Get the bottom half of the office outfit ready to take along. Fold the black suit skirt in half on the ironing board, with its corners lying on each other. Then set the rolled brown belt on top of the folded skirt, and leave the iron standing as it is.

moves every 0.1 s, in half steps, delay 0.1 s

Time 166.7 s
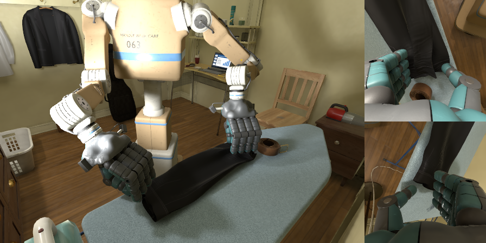C527 R468605355557580483576441472044t500463680i543533683m514533683r486533683l457533683e413555448 L558608419506596474478527594085t500556680i543445684m514445684r486445684l457445684e589550512

Li500507500m500507500r500507500l500507500
L496494502t500498500i500506500m500506500r500506500l500506500
R499496506 Li500505500m500505500r500505500l500505500
R498496504 Li500504500m500504500r500504500l500504500
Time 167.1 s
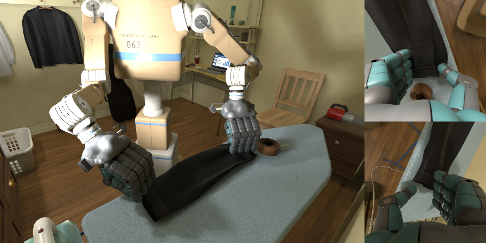C527 R468605355557580483576441472044t500463680i543533683m514533683r486533683l457533683e413555448 L558608419506596473478528593070t500548680i543452683m514452683r486452683l457452683e588550512

hold
hold
hold
R497490506 L496486502504508500500i500501500m500501500r500501500l500501500
R495482509 L494474505508516499500
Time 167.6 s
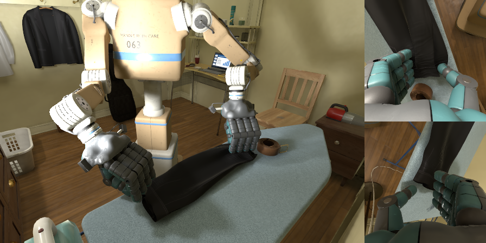C527 R468605355557580483576441472044t500463680i543533683m514533683r486533683l457533683e413555448 L558608419506596473478528593067t500548680i543455684m514455684r486455684l457455684e588550512

R493468511 L495452507512520499500
R491458513 L501436508512520499500t500505500i500495500m500495500r500495500l500495500
R487452514 L516430502510520499500t500511500i500489500m500489500r500489500l500489500
R484454516 L534436500512518499500t500516500i500484500m500484500r500484500l500484500
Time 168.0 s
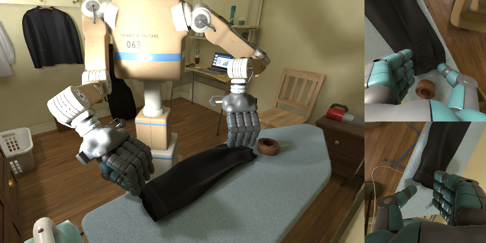C527 R466600357557580483576441472044t500463680i543533683m514533683r486533683l457533683e413556450 L557599420504598479491522597067t500548680i543455684m514455684r486455684l457455684e596540505

R480456514 L552448498512518501500t500514500i500486500m500486500r500486500l500486500
R477458513 L562458497512518501500
R475460511 L568470496510518501500i500496500m500496500r500496500l500496500
R471460509 L570480496510520499500
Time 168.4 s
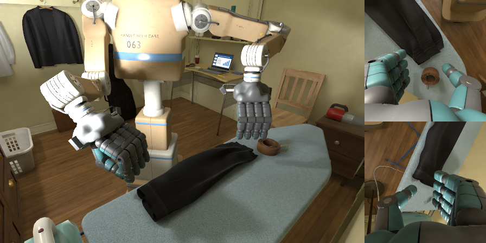C527 R463591359557581483576441472044t500463680i543533683m514533683r486533683l457533683e411558450 L567589419502599487505513599096t500562680i543440684m514440684r486440684l457440684e607507498

R469462510 L572494500508520499500
R469462510 L571506504508518501500
R469462510 L569516506508518501500
R467466508 L563522507508518499500
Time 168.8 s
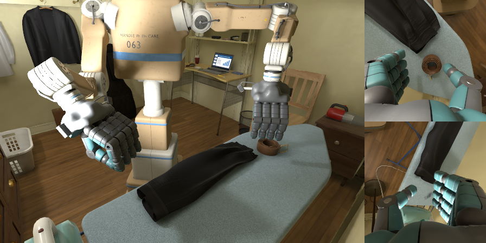C527 R457583361557580483575441472044t500463680i543533683m514533683r486533683l457533683e407558450 L582588418501600494519506598099t500564680i543439684m514439684r486439684l457439684e608492495

R475474507 L547518507506520499500
R482482504 L527510507506518499500
L511500505504510498500
L500496504502504498500
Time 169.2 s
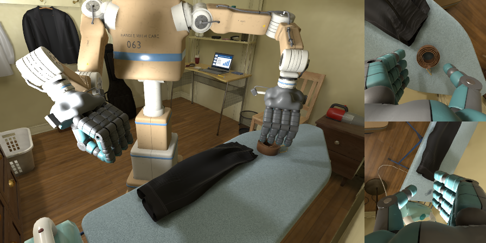C527 R452578362557580483576441472044t500463680i543533683m514533683r486533683l457533683e403557449 L593593418499600500533501594099t500564680i543439684m514439684r486439684l457439684e608501497

hold
hold
hold
hold
L501496506
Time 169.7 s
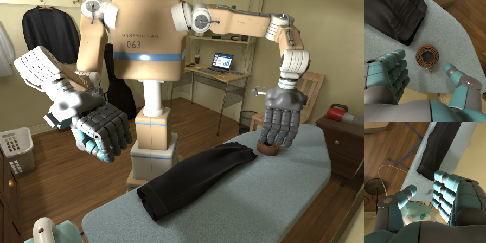C527 R451578362557580483576441472044t500463680i543533683m514533683r486533683l457533683e403557449 L593593418500600501535500594099t500564680i543439684m514439684r486439684l457439684e608503497

R498498502 L503496506
hold
hold
hold
R508502503500498498500
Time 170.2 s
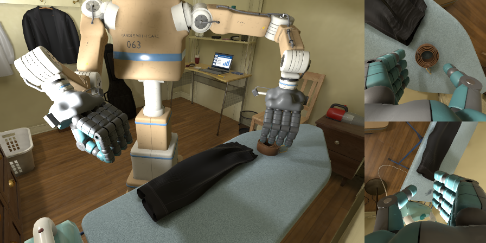C527 R451578362557580483576441472044t500463680i543533683m514533683r486533683l457533683e403557449 L594593418500600501535500594099t500564680i543439684m514439684r486439684l457439684e608503497

R520508502500494496500
R540520499500492496500 L498494504
R556530500500492496500
R564536499500492496500
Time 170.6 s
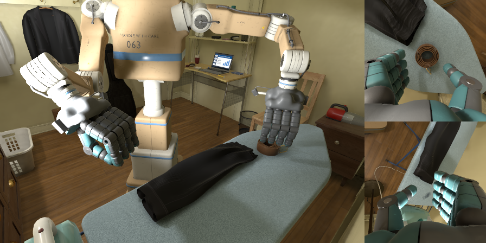C527 R456581361559579486575439475044t500463680i543533683m514533683r486533683l457533683e405556448 L594593418500600501535500594099t500564680i543439684m514439684r486439684l457439684e608502497

R562538499500494496500
R556544500498494496500
R548552500498494496500
R538560502498494496500
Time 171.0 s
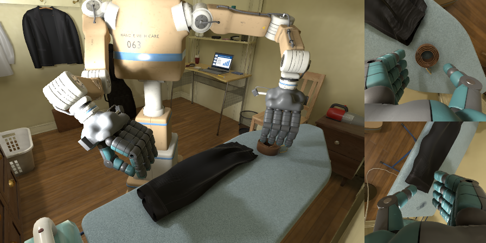C527 R471592361562578489575437480044t500463680i543533683m514533683r486533683l457533683e413555448 L594593418500600501535500594099t500564680i543439684m514439684r486439684l457439684e608502497

R528564501498494496500
R516556502498494496500
R508544501496496498500
R502530502496498498500
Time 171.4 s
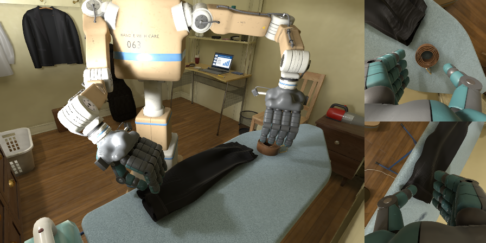C527 R478605360564576492574435484044t500464680i543533683m514533683r486533683l457533683e416553447 L594593418500600501535500594099t500564680i543439684m514439684r486439684l457439684e608502497

R500516504496498498500
R500510504
R502508500498500500500t500497501
R506506495t500495501
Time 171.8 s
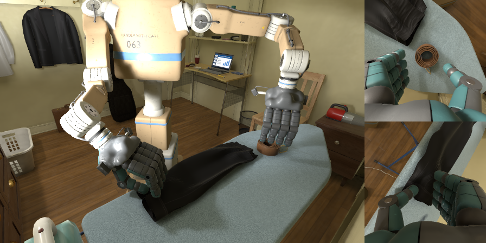C527 R478608360564576491575435487040t500467679i543533683m514533683r486533683l457533683e416553447 L593593419500600500535500594099t500564680i543439684m514439684r486439684l457439684e608502497

R507506491t500494502
R509504487t500493502
R508504485t500492502
R508504485t500491502
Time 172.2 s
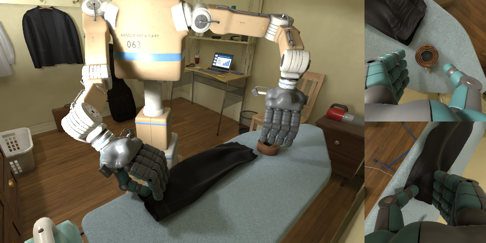C527 R480608357564576491575435486039t500468679i543533683m514533683r486533683l457533683e417550444 L594593418500600500535500594099t500564680i543439684m514439684r486439684l457439684e608503497

R509502487t500490502
R507500487t500489503
R505496489t500489503
R503492494t500489503
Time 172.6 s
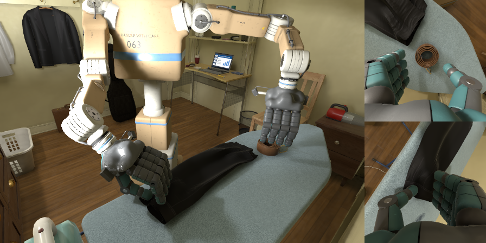C527 R482607354564576491575435486041t500466680i543533683m514533683r486533683l457533683e418543439 L594593418500600500535500594099t500564680i543439684m514439684r486439684l457439684e608503497

R502484498t500490502
R498470500
R493454505
R485438514t500499500
